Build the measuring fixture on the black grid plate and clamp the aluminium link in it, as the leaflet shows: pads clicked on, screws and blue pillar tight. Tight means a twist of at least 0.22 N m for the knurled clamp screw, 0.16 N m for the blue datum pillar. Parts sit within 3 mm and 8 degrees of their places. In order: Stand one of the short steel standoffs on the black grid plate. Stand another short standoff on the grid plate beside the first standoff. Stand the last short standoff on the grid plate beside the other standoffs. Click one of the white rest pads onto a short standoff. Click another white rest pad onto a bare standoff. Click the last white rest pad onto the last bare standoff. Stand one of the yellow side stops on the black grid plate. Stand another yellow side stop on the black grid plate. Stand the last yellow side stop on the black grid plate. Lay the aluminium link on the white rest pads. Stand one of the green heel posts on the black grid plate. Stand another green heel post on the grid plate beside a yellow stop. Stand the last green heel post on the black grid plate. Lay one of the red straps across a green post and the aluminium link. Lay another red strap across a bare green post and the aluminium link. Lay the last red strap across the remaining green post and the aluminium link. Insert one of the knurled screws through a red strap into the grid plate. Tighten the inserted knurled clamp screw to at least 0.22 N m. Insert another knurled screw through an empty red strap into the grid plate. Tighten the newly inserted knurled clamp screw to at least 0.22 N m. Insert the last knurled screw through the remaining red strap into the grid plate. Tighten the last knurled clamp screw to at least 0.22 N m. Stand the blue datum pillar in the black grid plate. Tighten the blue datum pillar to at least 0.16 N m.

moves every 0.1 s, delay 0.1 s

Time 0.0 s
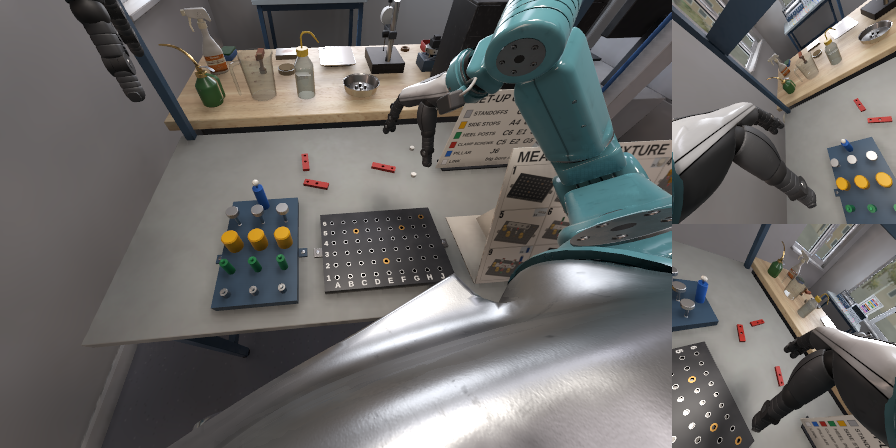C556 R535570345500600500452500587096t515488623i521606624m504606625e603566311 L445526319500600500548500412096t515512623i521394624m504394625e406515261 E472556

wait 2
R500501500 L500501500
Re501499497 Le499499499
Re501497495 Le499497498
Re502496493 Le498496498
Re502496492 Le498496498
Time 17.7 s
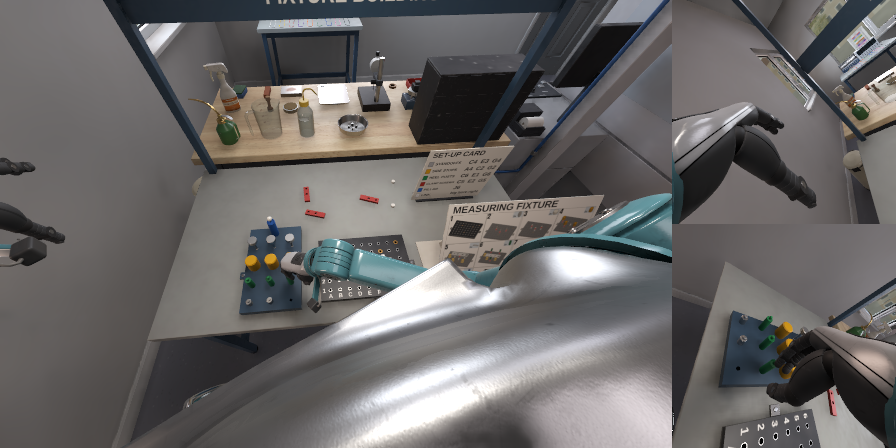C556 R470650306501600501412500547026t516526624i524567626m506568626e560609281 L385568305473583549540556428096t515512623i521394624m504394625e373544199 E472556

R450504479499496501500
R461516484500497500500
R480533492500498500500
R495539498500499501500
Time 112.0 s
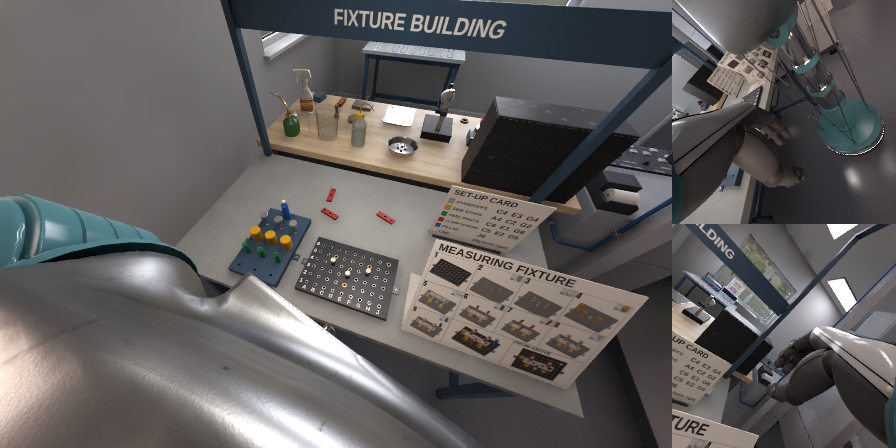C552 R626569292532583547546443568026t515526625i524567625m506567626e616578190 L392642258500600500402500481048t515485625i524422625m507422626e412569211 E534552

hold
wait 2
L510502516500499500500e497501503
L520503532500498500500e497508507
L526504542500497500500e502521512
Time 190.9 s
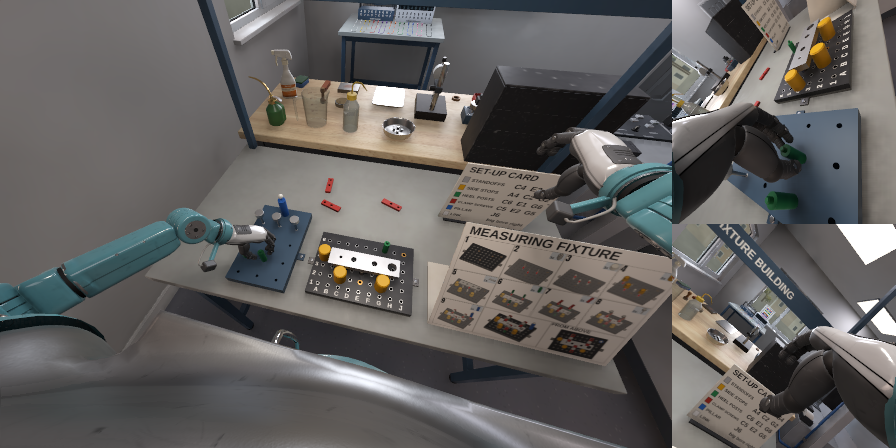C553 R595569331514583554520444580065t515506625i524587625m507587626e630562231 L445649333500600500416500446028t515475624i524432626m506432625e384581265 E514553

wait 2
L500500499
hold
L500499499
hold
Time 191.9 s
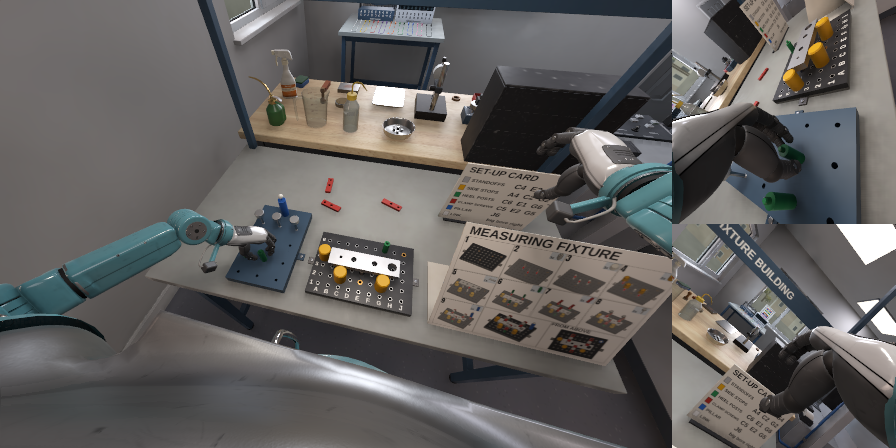C553 R595569331514583554520444580065t515506625i524587625m507587626e630562231 L445649332500600500415500447028t515475624i524432626m506432625e385581265 E514553

Lt500495500i500507499m500505500
Lt500495500m500505500
Lt500495500i500505500m500505500
Lt500496500i500504500m500505500
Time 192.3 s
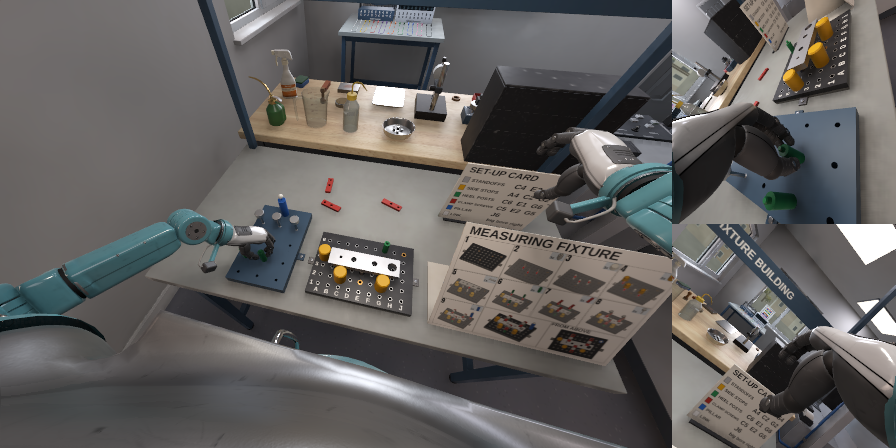C553 R595569331514583554520444580065t515506625i524587625m507587626e630562231 L445649332500600500415500447016t515469624i524439625m506437625e384581265 E514553

Lt500496500i500504500m500505500
Lt500501500i500505500m500505500
Lt500498499i499501500m500501499
Lt501493498i499501499m500501498
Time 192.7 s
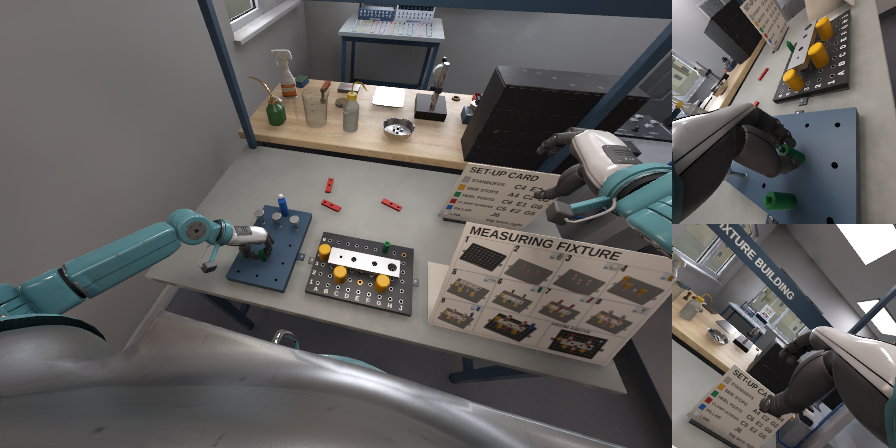C553 R595569331514583554520444580065t515506625i524587625m507587626e630562231 L445649332500600500415500447013t515469625i524442626m506441626e384581265 E514553

Lm500501499
L500498500i500502499m500502499
L500489500m500503499
L501477500t500495499
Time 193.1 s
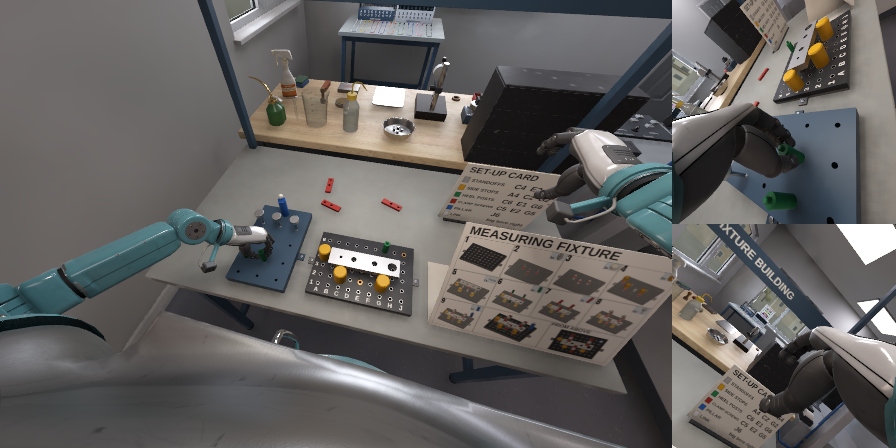C553 R595569331514583554520444580065t515506625i524587625m507587626e630562231 L445648332500600500415500447011t515467624i524441625m506440625e384581265 E514553

L503464499500501500500i499503499
L509458497500502500500
L525468491500503500500
L542484485499504500500
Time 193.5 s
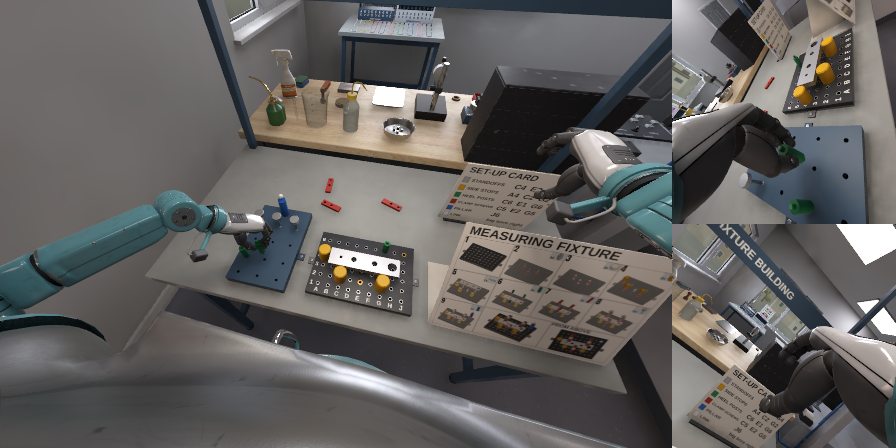C553 R595569331514583555520444580065t515506625i524587625m507587626e631562231 L448633331500600501414500448011t515467624i524441625m506440625e381574267 E514553

L551495481499505500500
L553498481500505499500
L553499481500505499500
L553500482500505500500
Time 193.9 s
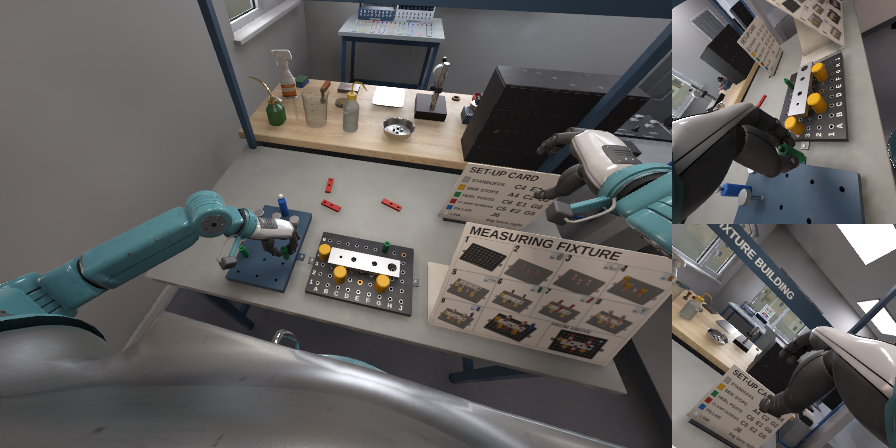C553 R595569331514583554520444580065t515506625i524587625m507587626e630562231 L469631324500600500411500454011t515467624i524441625m506440625e388584271 E514553

L553500482500506500500
L553500481500506499500
L552499481500505499500e544524506
L552499481500505500500
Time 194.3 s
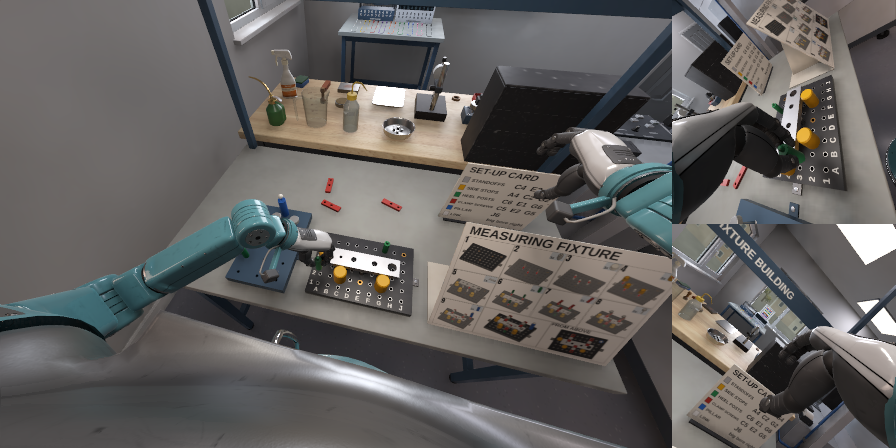C553 R595569331514583554520444580065t515506625i524586625m507587626e630562231 L495631315500600500407500462011t515467624i524441625m506440625e409598276 E514553

L552500481500505500500
L550504482500505500500
L536519487500504500500
L520534492500503499500
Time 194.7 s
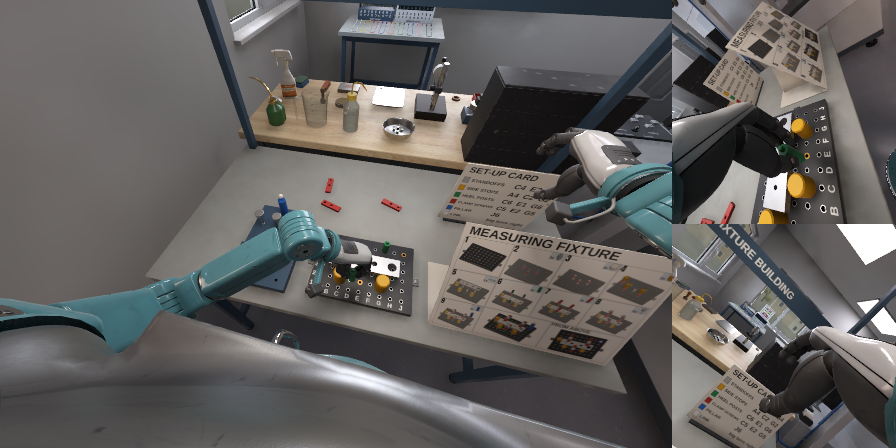C553 R595569331514583554520444580065t515506625i524586625m507587626e630562231 L514634308499600500405499469011t515467624i524441625m506440625e426604278 E514553

L507535497
L501527499
L500515500
L500506500
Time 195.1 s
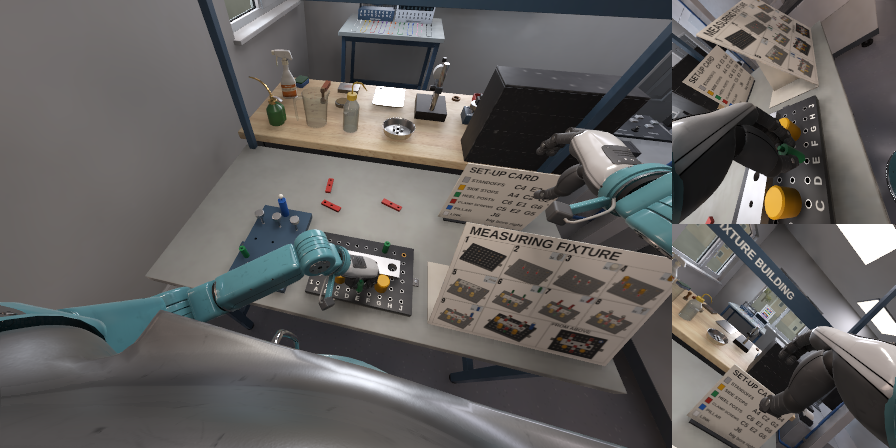C553 R595569331514583554520444580065t515506625i524587625m507587626e630562231 L517645308500600500405500470011t515467624i524441625m506440625e427605275 E514553

hold
hold
L499501500
L499503500
L499504500
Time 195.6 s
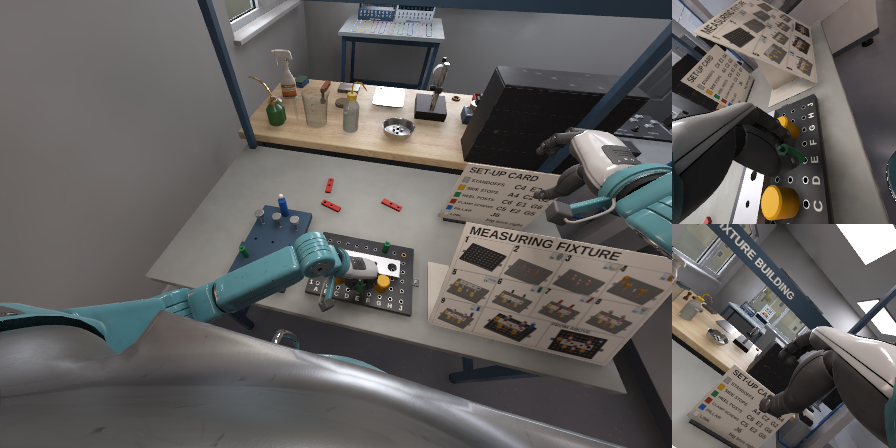C553 R595569331514583554520444580065t515506625i524587625m507587626e630562231 L516646308501600500405501470011t515467624i524441625m506440625e427606274 E514553

L499503500
L500503500
L500503500
L500502500
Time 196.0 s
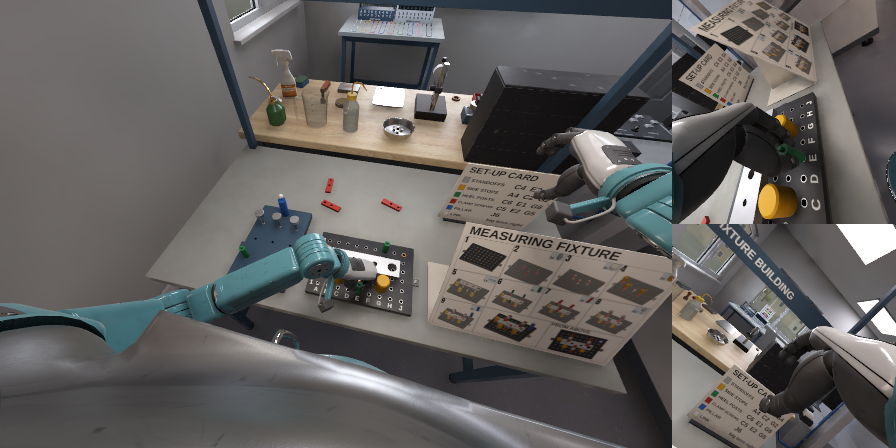C553 R595569331514583554520444580065t515506625i524587625m507587626e630562231 L516648308501600500405501470011t515467624i524441625m506440625e427606274 E514553

L500501500
hold
hold
hold
L500502500
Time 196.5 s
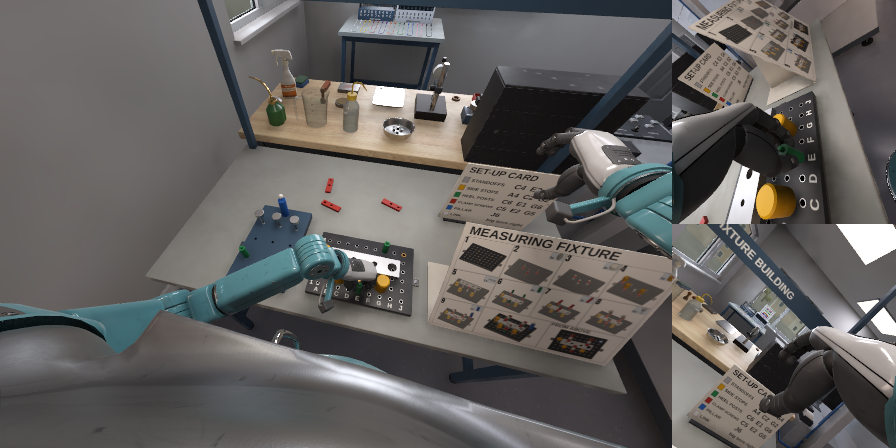C553 R595569331514583554520444580065t515506625i524587625m507587626e630562231 L516648308501600500405500470011t515467624i524441625m506440625e427606274 E514553

L500504500
L501505500
L501504500
hold
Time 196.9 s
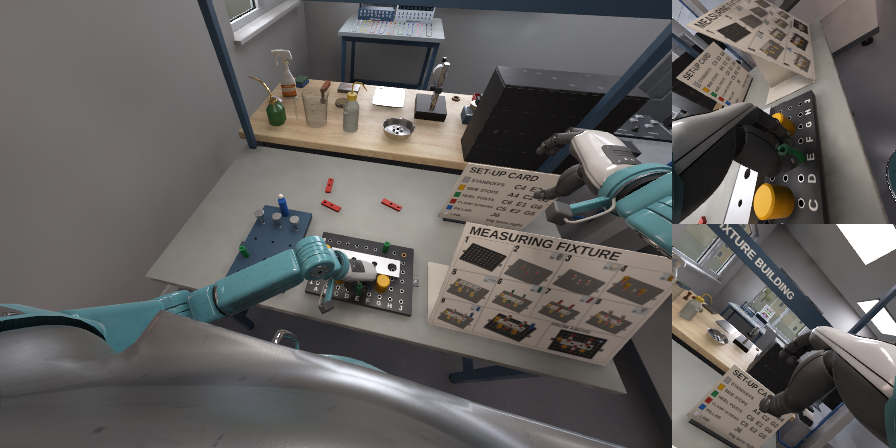C553 R595569331514583554520444580065t515506625i524587625m507587626e630562231 L516650308501600500405501470011t515467624i524441625m506440625e427606273 E514553

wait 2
Lt500497500i500501500m500501500
Lt501500500i500501500m500501500
Lt500501500i500499500m500499500
Lt500502500i500498500m500498500
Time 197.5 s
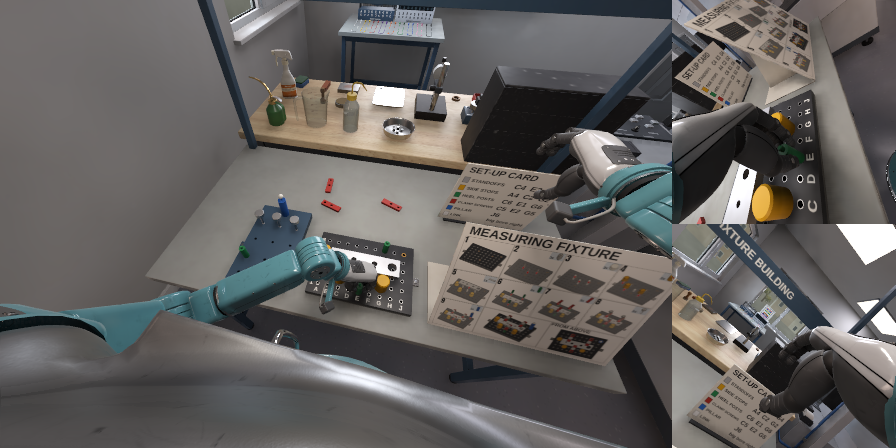C553 R595569331514583554520444580065t515506625i524587625m507587626e630562231 L517650308501600500405501470013t515468625i524441625m506440626e427606273 E514553

Lt500502500i500497500m500497500
Lt500503500i500497500m500497500
Lt500506500i500493500m500494500
hold
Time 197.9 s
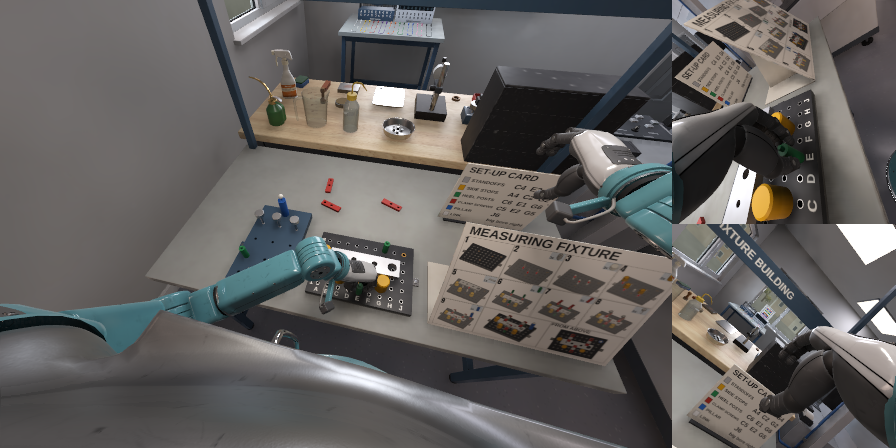C553 R595569331514583554520444580065t515506625i524587625m507587626e630562231 L516650308501600500405501470019t515471625i524437625m506437625e427606273 E514553

Lt500503500m500496500
hold
hold
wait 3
L500494500
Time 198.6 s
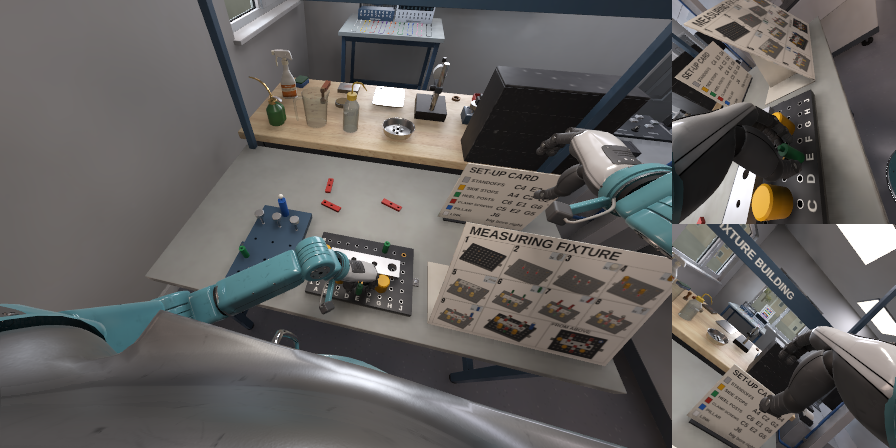C553 R595569331514583554520444580065t515506625i524587625m507587626e630562231 L516650308501600500405501470028t515475625i524432625m506432626e427606273 E514553

L500484500
L497474502
L492466503500499501500
L479471507500498501500
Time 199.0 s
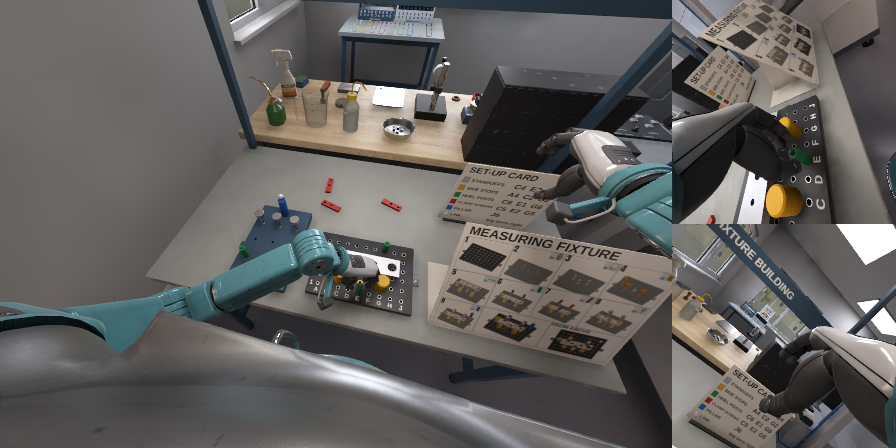C553 R595569331514583555520444580065t515506625i524587625m507587626e630562231 L515640308500600500405500469028t515475625i524432625m506432626e426605276 E514553

L463486512500497500500
L452498516500496500500
L448501518500495500500
L448501518500495500500
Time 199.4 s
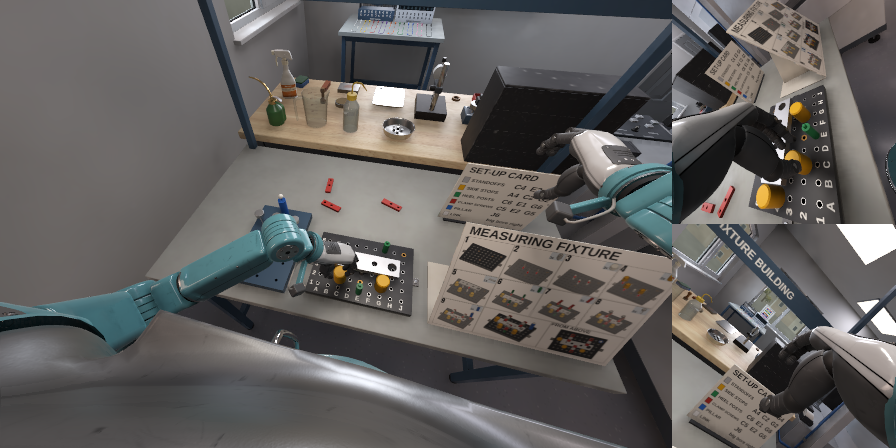C553 R595569331514583555520444580065t515506625i524587625m507587626e631562231 L497637314500600500407500464028t515475625i524432625m506432626e410599275 E514553

L448502517500496500500
L449502517499496500500
L448502518499495500500
L448501518500495500500e468473491
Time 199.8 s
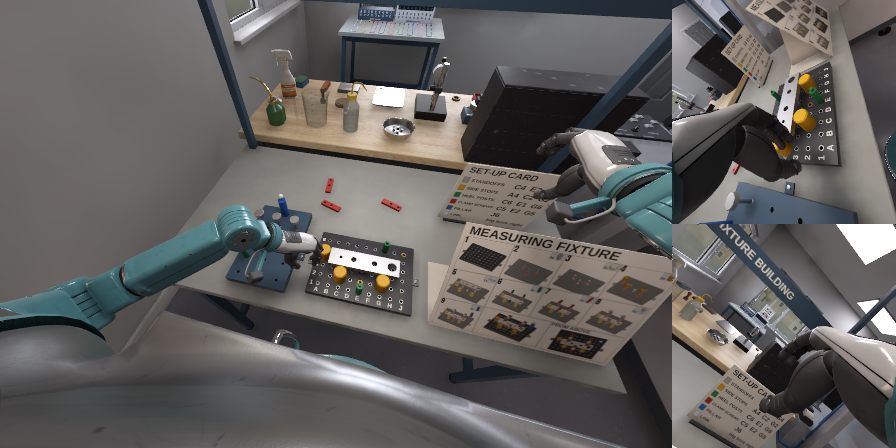C553 R595569331514583555520444580065t515506625i524586625m507587626e630562231 L478637320501600500409501459028t515475625i524432625m506432626e397591273 E514553

L448502518500496501500
L449502517500496501500
L449501518500495500500
L448501518500495500500
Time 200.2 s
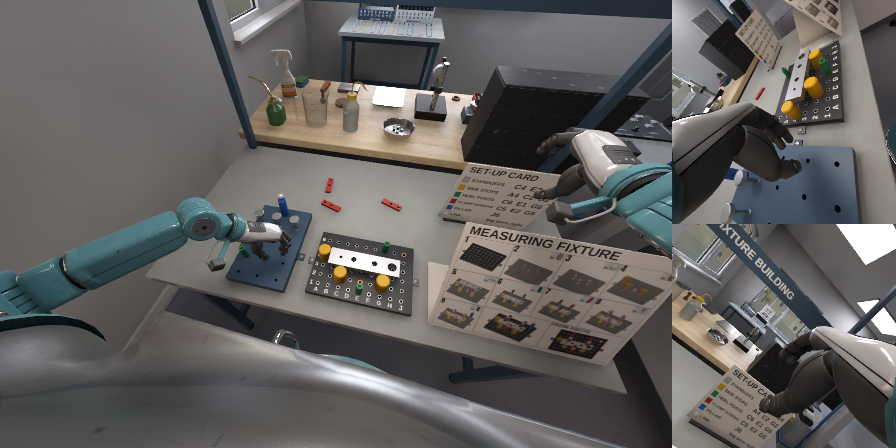C553 R595569331514583555520444580065t515506625i524587625m507587626e630562231 L455638328500600500412500453028t515475625i524432625m506432626e384579269 E514553

L448502518500495500500
L453508516500496501500
L463519512500497501500
L476525508500498500500
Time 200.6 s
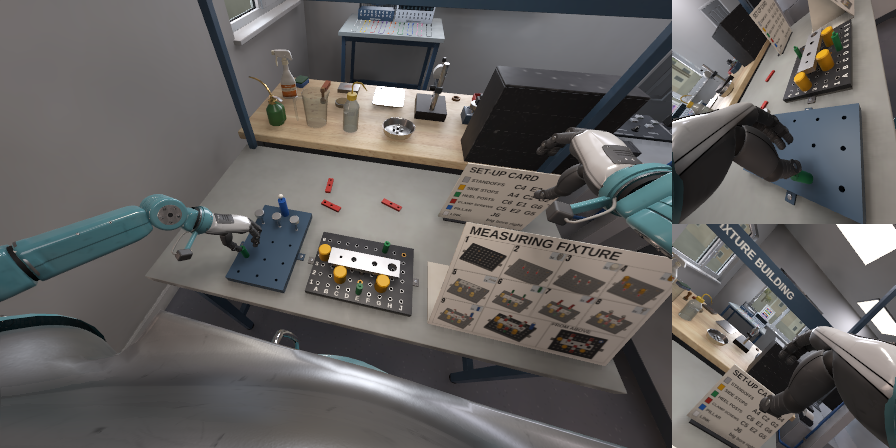C553 R595569331514583555520444580065t515506625i524587625m507587626e630562231 L433641335500600500415500447028t515475625i524432625m506432626e377568267 E514553

L489525503
L497518501
L500510500
hold
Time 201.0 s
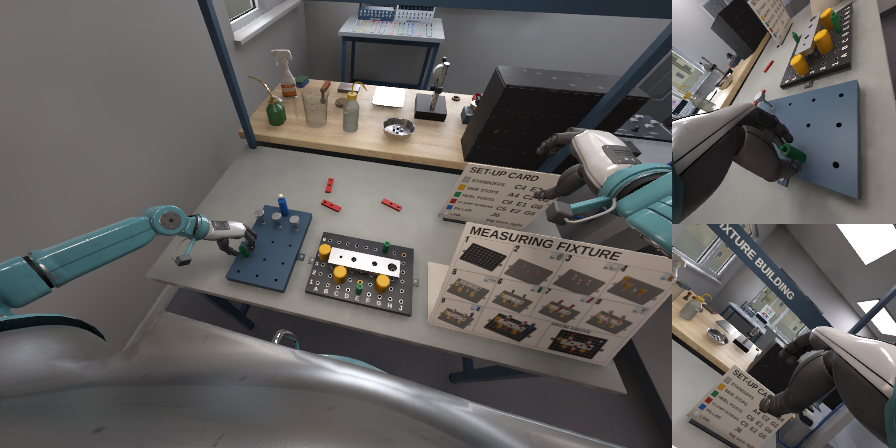C553 R595569331514583554520444580065t515506625i524587625m507587626e630562231 L430649336501600500416501446028t515475625i524432625m506432626e380573267 E514553

hold
hold
L501499499
L501499498
L501499499
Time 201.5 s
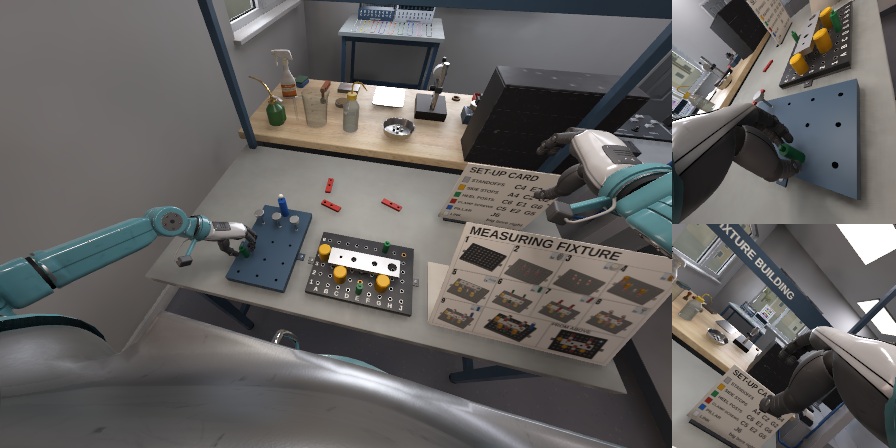C553 R595569331514583554520444580065t515506625i524586625m507587626e630562231 L431649336500600500415500447028t515475625i524432625m506432626e379573266 E514553

hold
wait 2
Lt500493500i500505500m500505500
hold
Lt500493500i500505500m500506500
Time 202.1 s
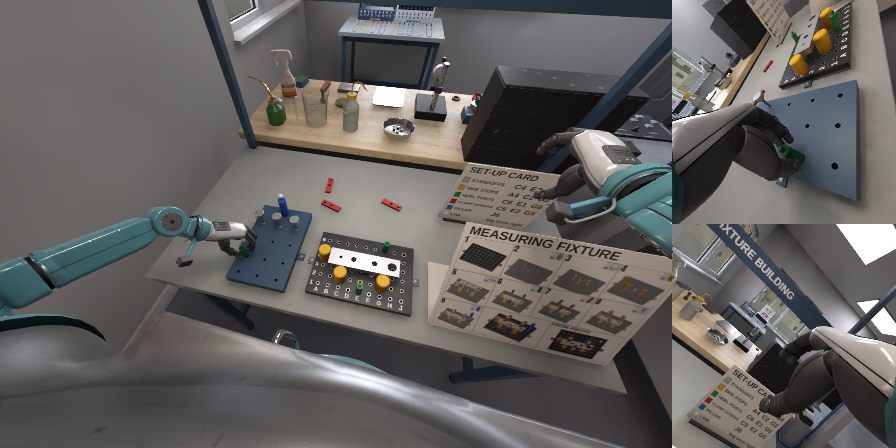C553 R595569331514583554520444580065t515506625i524587625m507587626e630562231 L431649336500600500416500446020t515470625i524436625m506435626e380573267 E514553

Lt500494500i500505500m500506500
Lt500494500i500505500m500506500
Lt500499500i500506500m500501500
Lt500497499i499501500m500502499
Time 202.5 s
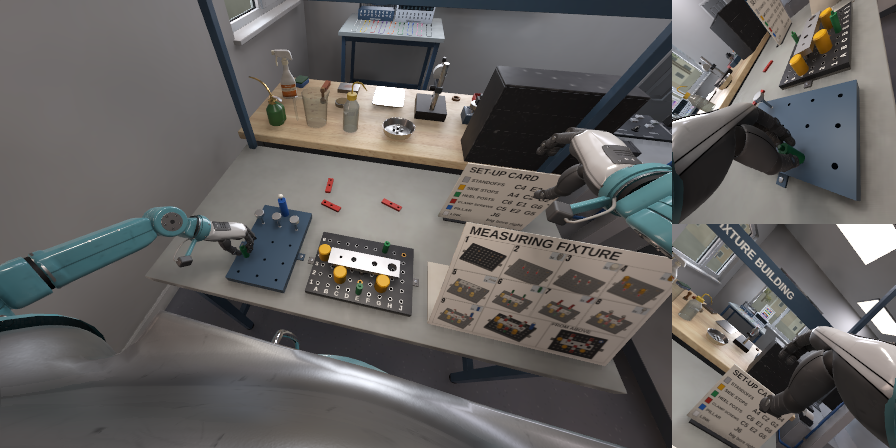C553 R595569331514583554520444580065t515506625i524587625m507587626e630562231 L431649336500600500416500446012t515467626i524441626m506440626e379573267 E514553

Lt501492497i499502499m500504498
L500495500i499501499
L500484500t500493498m500503499
L505474500t500494499
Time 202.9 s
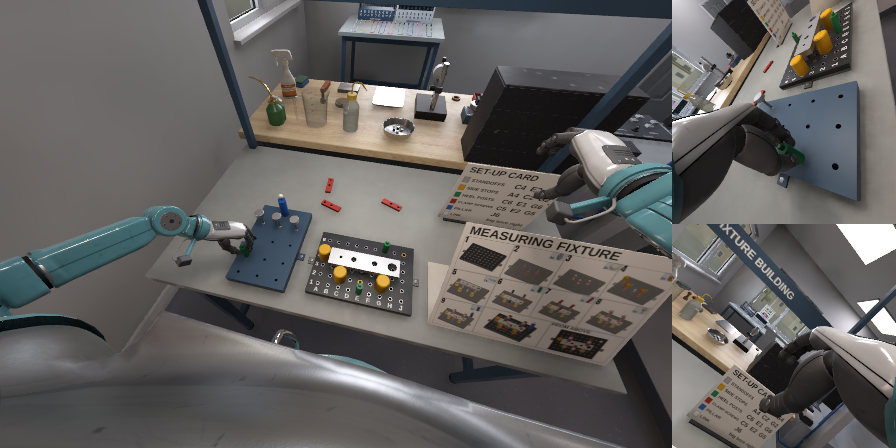C553 R595569331514583554520444580065t515506625i524586625m507587626e630562231 L431646336500600500416500446011t515466625i524440626m506439626e378571267 E514553

R500500500 L514468501i500503499
L527474504
L542486507
L552497507
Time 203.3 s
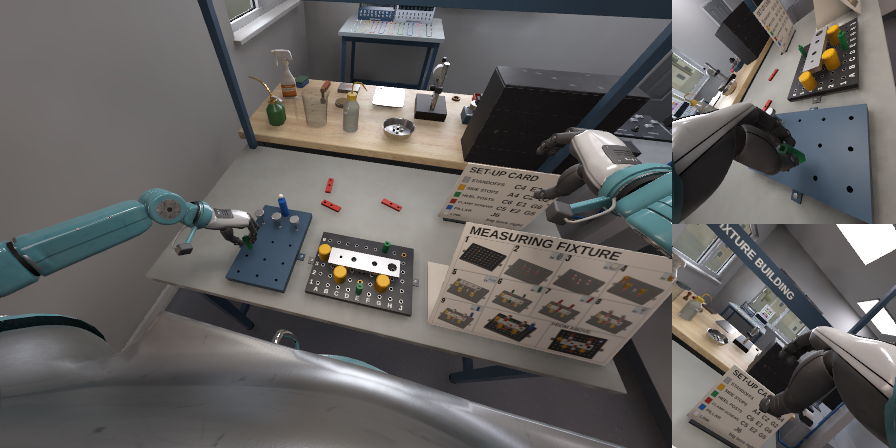C553 R595569331514583554520444580065t515506625i524587625m507587626e630562231 L442636337500600500416500446011t515466625i524440625m507439626e380571270 E514553

L554499508
L554499508
L554499507t500493498m500504498
L554500507
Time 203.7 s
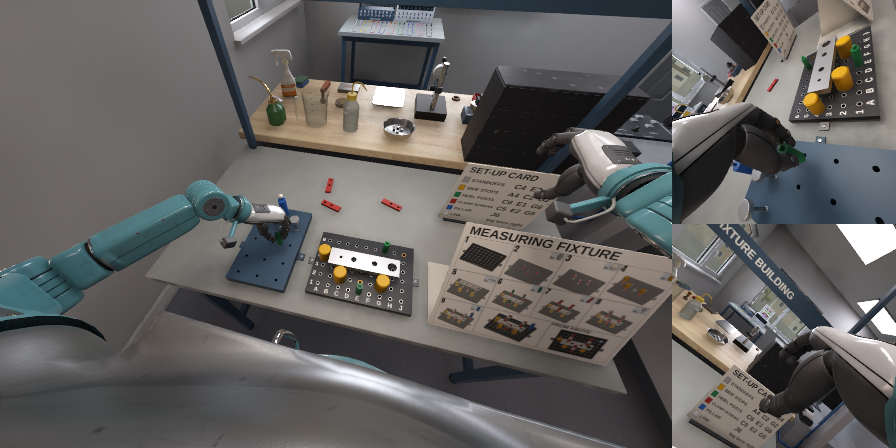C553 R595569331514583554520444580065t515506625i524587625m507587626e630562231 L464636340500600500416500446011t515466625i524440625m507439626e393584278 E514553

L554500507
L554500508
L554499507
L554499507
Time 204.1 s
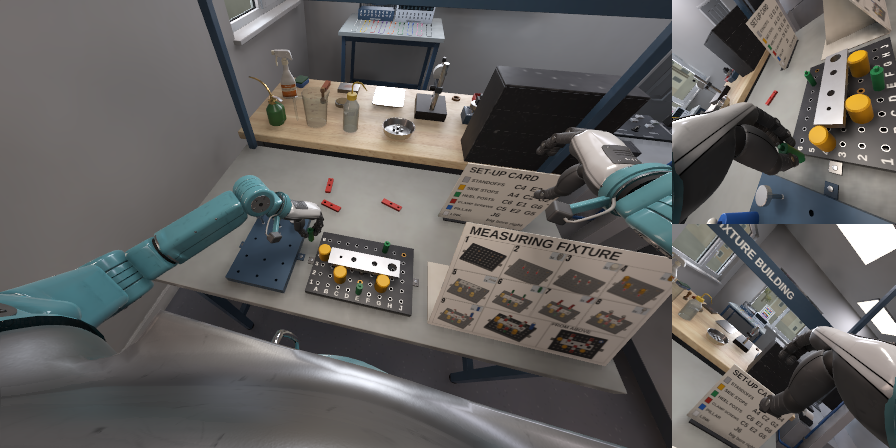C553 R595569331514583554520444580065t515506625i524587625m507587626e630562231 L484636344500600500416500446011t515466625i524440625m507439626e407591285 E514553

L553499507
L548505507
L539514505
L525521503
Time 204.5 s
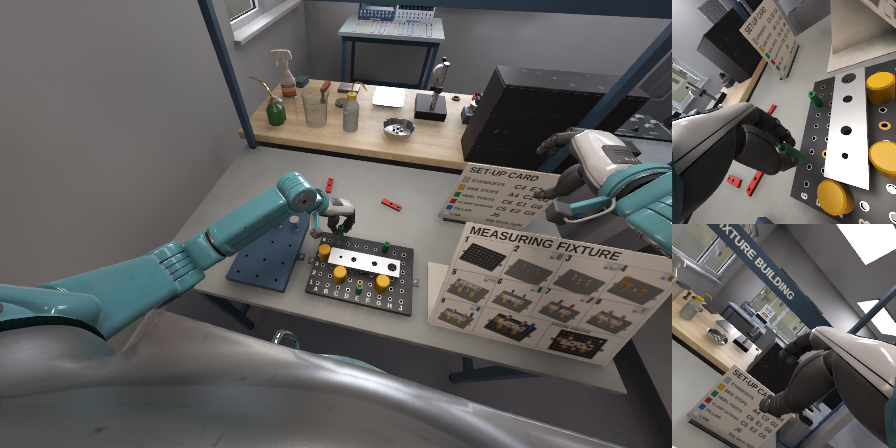C553 R595569331514583554520444580065t515506625i524587625m507587626e630562231 L507639347500600499416500446011t515466625i524440625m507439626e429596292 E514553

L511522502
L502518500
L499510499
hold
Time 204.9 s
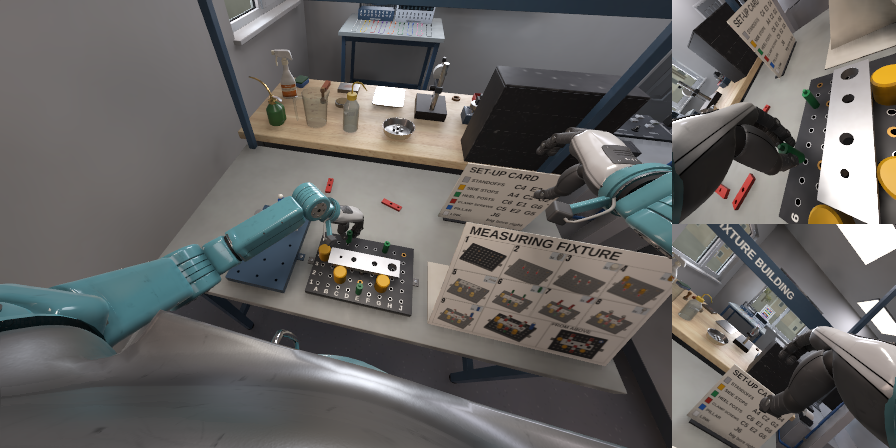C553 R595569331514583554520444580065t515506625i524587625m507587626e630562231 L510646347500600500416500446011t515466625i524440625m507439626e433597291 E514553

hold
hold
L499501501
L498503501501500499500
L498503501
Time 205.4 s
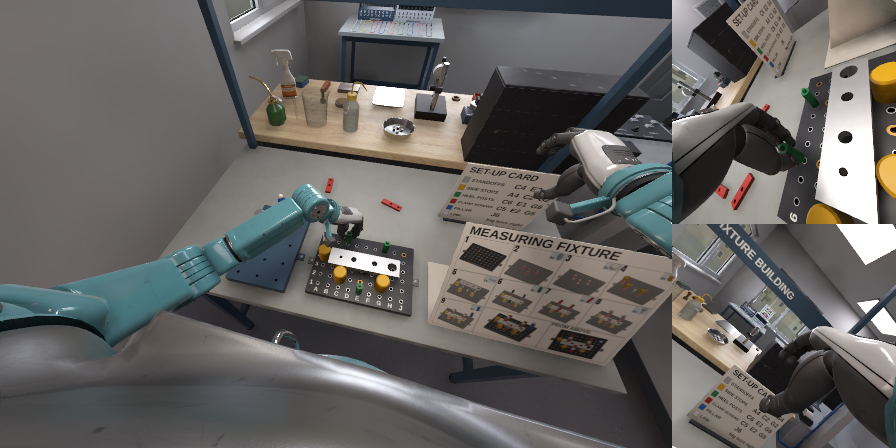C553 R595569331514583554520444580065t515506625i524587625m507587626e630562231 L510646347501600500416501446011t515466625i524440625m507439626e432598291 E514553

L499503500
L500503500
L500504500
hold
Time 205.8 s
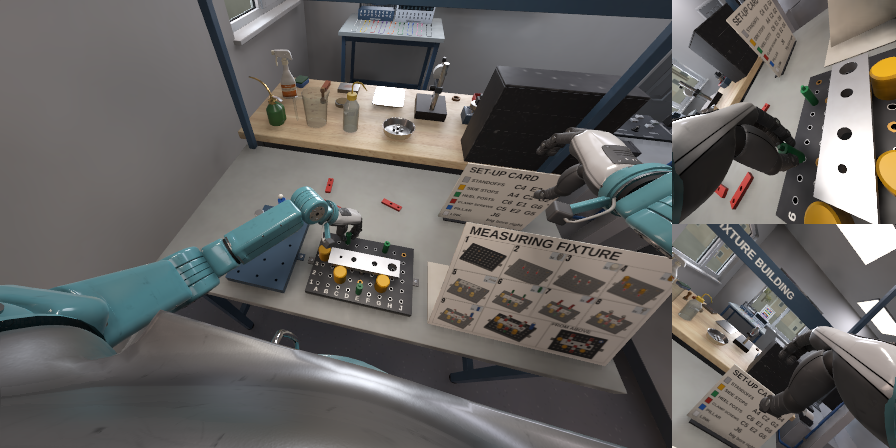C553 R595569331514583554520444580065t515506625i524587625m507587626e630562231 L510648347501600501416502446011t515466625i524440625m507439626e432598291 E514553

L500501500
hold
hold
L500503500
L500505499
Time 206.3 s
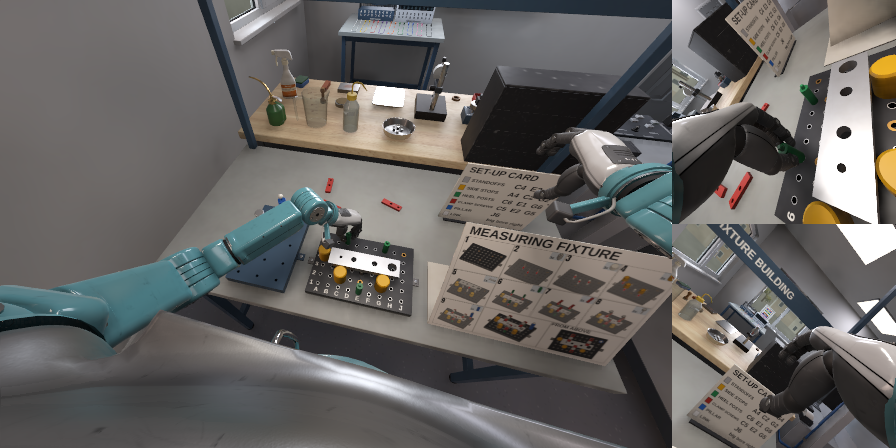C553 R595569331514583554520444580065t515506625i524587625m507587626e630562231 L510648348501600501416502446011t515466625i524440625m507439626e432598291 E514553

L500505499t501493498i499503499
L500503499
L500502500
hold
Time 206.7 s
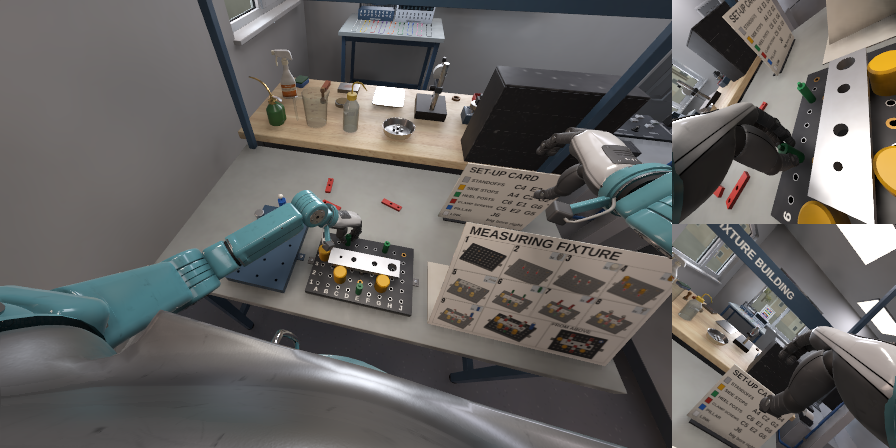C553 R595569331514583554520444580065t515506625i524586625m507587626e630562231 L510650347501600501416502446011t515466625i524440625m507440625e432598290 E514553

hold
Lt501495499i500502500m500502500
Lt500498500i500501500m500501500
Lt500501500i500499500m500499500
Lt500501500
Lt500502500i500498500m500498500
Lt500502500i500497500m500497500
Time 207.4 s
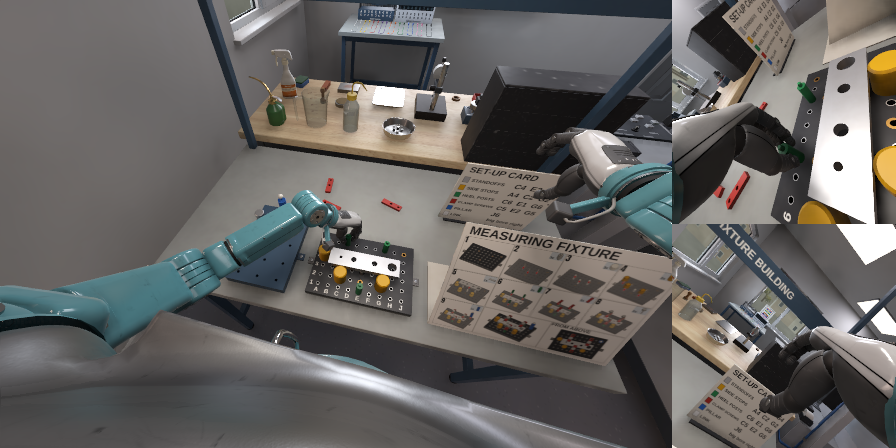C553 R595569331514583554520444580065t515506625i524587625m507587626e630562231 L510650347501600501416502446014t515468625i524439626m507438626e432598290 E514553

Lt500506500i500494500m500494500
Lt500510499i500490499m500490499
Lt500508499i500493500m500493500
hold
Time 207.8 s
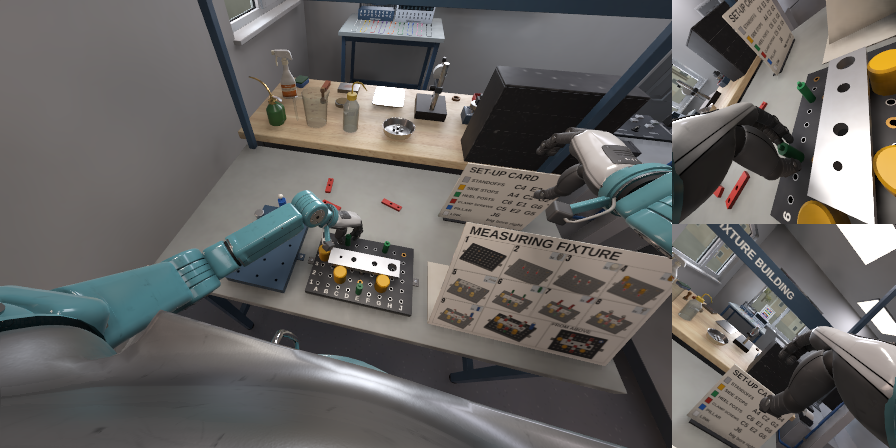C553 R595569331514583554520444580065t515506625i524587625m507587626e630562231 L510650347501600501416502446029t515475625i524431625m507430625e432598290 E514553

hold
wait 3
L500498500
L500489500
L499479502500499500500
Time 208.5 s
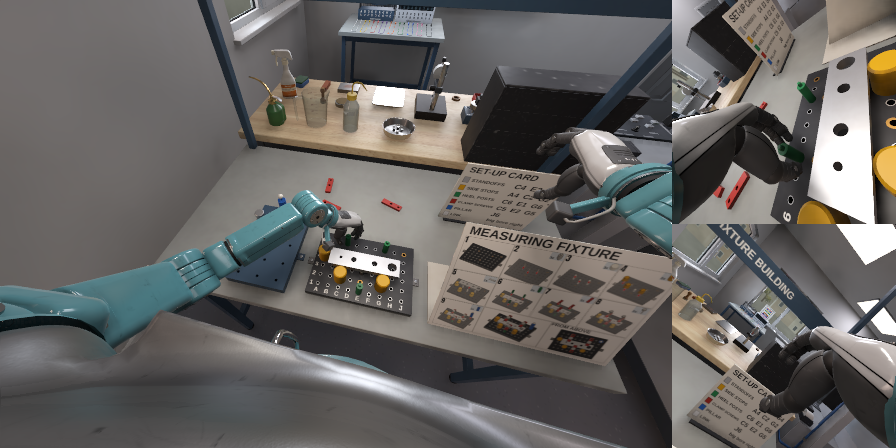C553 R595569331514583554520444580065t515506625i524587625m507587626e630562231 L510650347501600501416502446034t515478624i524429626m507428626e432598290 E514553

L496472513500495500500
L491470525500491500500
L486473537499487500500
L484478545499484501500
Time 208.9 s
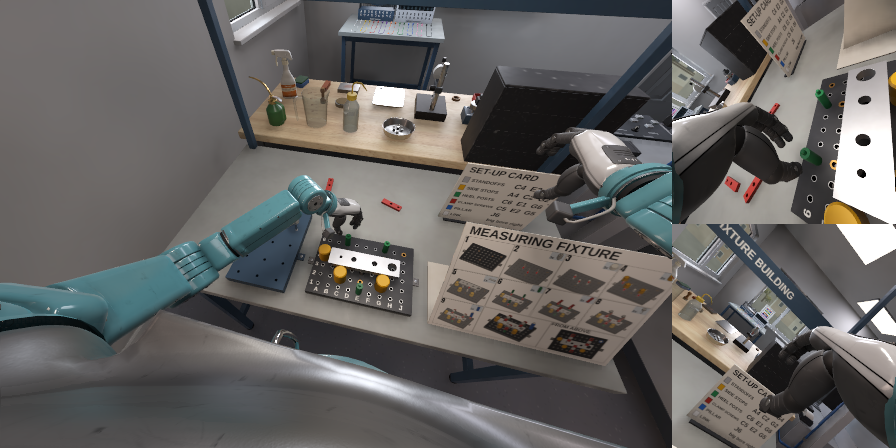C553 R595569331514583555520444580065t515506625i524586625m507587626e630562231 L508639352502600501419502441034t515478624i524429626m507428626e432596293 E514553

L484480547500483501500
L484480546500484501500
L485482543500485501500
L487485536500487500500
